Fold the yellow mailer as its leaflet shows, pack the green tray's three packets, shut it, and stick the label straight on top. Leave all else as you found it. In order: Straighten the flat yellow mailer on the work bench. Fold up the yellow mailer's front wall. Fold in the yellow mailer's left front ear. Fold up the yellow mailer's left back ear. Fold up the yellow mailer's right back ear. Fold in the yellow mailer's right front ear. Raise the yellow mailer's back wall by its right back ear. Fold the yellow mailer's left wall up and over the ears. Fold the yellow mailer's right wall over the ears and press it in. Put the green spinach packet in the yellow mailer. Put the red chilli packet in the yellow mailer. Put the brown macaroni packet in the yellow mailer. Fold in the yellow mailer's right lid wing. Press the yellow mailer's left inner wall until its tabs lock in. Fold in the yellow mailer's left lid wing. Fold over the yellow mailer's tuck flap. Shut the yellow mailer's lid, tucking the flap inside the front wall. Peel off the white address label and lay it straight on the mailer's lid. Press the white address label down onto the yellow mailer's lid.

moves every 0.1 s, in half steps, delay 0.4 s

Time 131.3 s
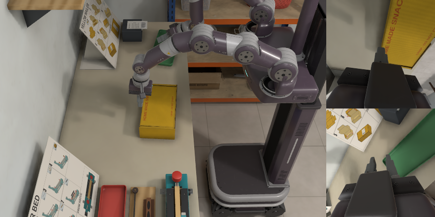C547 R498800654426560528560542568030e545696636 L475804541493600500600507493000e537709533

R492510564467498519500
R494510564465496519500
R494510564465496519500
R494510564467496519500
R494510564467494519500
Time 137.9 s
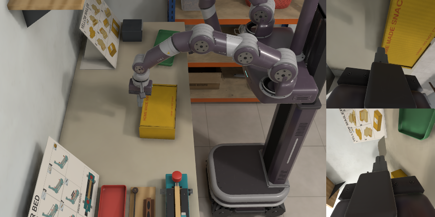C547 R510798630405531506531595499000e551713630 L475804541493600500600507493000e537709533

R495498388
R497498388
R497498388
R497498390
R497502392
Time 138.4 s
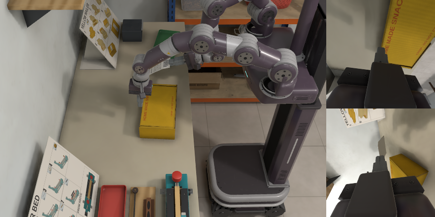C547 R508798601405530506530595499000e554713593 L475804541493600500600507493000e537709533

R498510398
R506528410
R513546429
R516556452498498500500
R513552472
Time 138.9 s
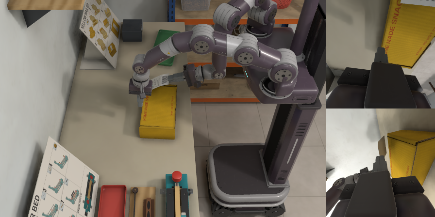C547 R507798572405530506530595499000e565712571 L475804541493600500600507493000e537709533

R508530489
R504510499
hold
hold
hold
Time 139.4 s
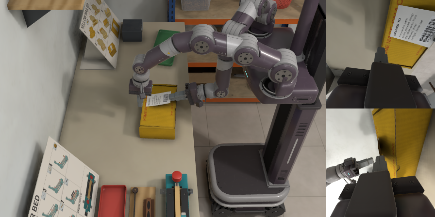C547 R509810555405530506530595499000e571724560 L475804541493600500600507493000e537709533

hold
R502498502
R501498504
hold
hold
L505500505502500500500
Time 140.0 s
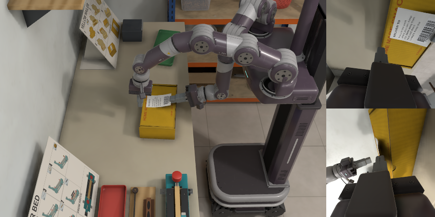C547 R509811555405530505530595499000e571726560 L475804541493600500600507493000e537709533

R504498501 L517504521512500498500
R506498499500502500500 L530508539521500493500
R506498499 L537512548526500492500
L539516551528500490500
L537526550526500492500
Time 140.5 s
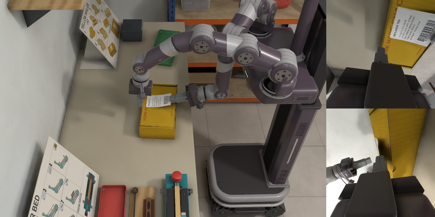C547 R509811555405530505530595499000e571726560 L475804541493600501600507493000e537709533

L533536546521502493500
L524536530515502496500
L510526514
L504520503
L504516503
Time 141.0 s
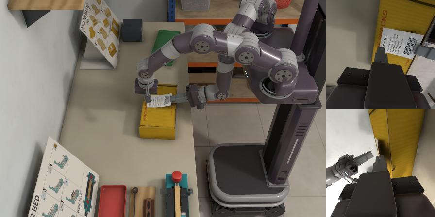C547 R509811555405530506530595499000e571726560 L483808552500598521600502494000e537709533

L504516503
hold
hold
hold
R502496500500500500514
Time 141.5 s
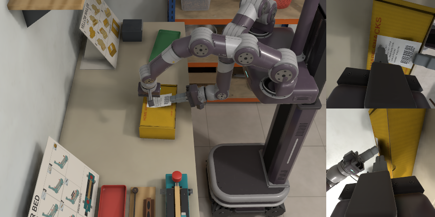C547 R509811555405530506530595499000e571726560 L485814556501596527600501493000e536713533

R504494501500500500516
R510492500
R520490501500500500505 L504514501500500498500
R541486512500500498500 L504506501
R559480525499500496508 L504498501
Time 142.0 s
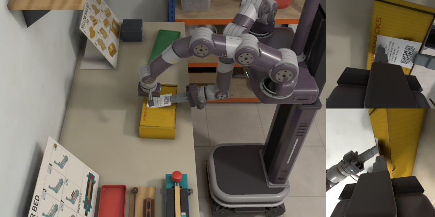C547 R509811555405530506530595499002e571726560 L485814556501596527600501493000e536713533

R549472548499500494500 L506484501
R530468569499500492507 L512472502498500502511
R514466581500500490500 L526474502488500502500
R509466584500502490508 L540484500478500501510
R507468584500502490500 L545490499471500502500
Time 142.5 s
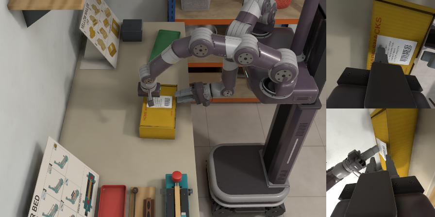C547 R517808557405532506532595499029e576721559 L485814556502596527600500493000e536713533

R508470578500502490500e466454547 L545494499471500502507e511480522
R504480549 L545508499473500502500e515484535
R501492518500500498500 L541522498478500501500e508498530
L525528498488500500500e499510520
L510526498
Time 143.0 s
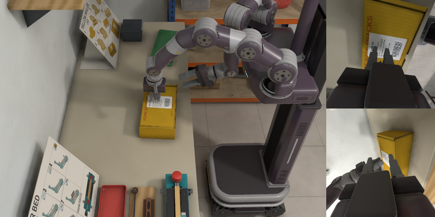C547 R522800577409541505541591498044e573708570 L492810555501599515600500493021e540704537

L502522498
R502498500 L504520501
L504516501
hold
hold
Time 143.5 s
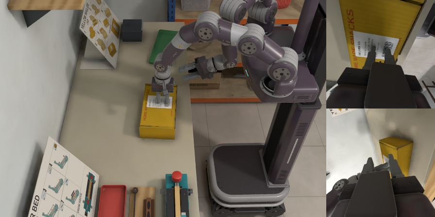C547 R522798583410544505544590498044e569704573 L500815555500600500600500493028e542703543

hold
hold
R498500500
hold
hold
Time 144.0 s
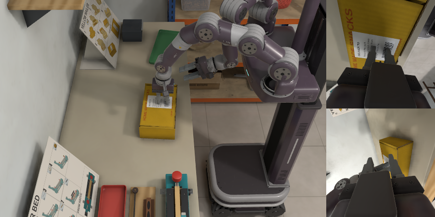C547 R523797583410543505543590498044e569704573 L500815555499600500600501493027e542704543

hold
L504506501
L504492499
L503458492
R502498500 L503424480500500500505
L511418457500500502500
L516432436499500506506
L518452422501500508500
L520464414501500508505
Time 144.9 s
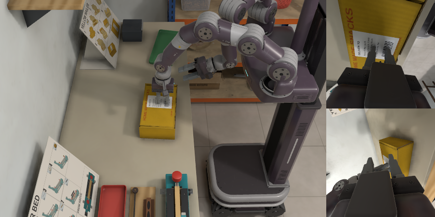C547 R522798583410544505544590498044e569704573 L500813554500600500600500493028e543701543

L522470412499500508500
L522470410499500508506
L522468410500500510500
L523470417501500508500
L517480446499500506500
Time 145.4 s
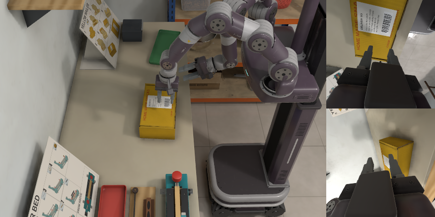C547 R522798583410544505543590498044e569704573 L503797538494600501600506493044e550685532

L507492479498500502500
hold
hold
hold
hold
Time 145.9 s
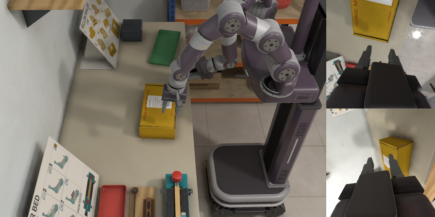C547 R522798583410544505543590498044e569704573 L508790517486599502599514493050e556677519

hold
L502498502
hold
hold
hold
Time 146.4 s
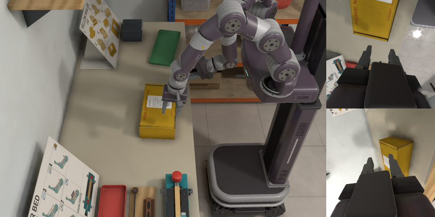C547 R522798583410544505544590498044e569704573 L508790517486599501599514493050e556677519

hold
hold
hold
hold
hold
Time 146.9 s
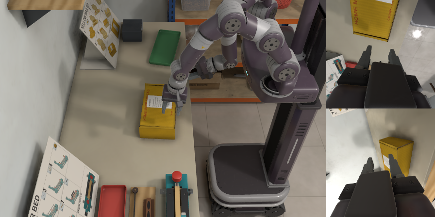C547 R522798583410544505544590498044e569704573 L508790517486599501599514493050e556677519

hold
hold
hold
hold
hold
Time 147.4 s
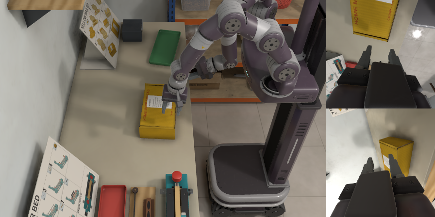C547 R522798583410544505544590498044e569704573 L508790517486599501599514493050e556677519

done
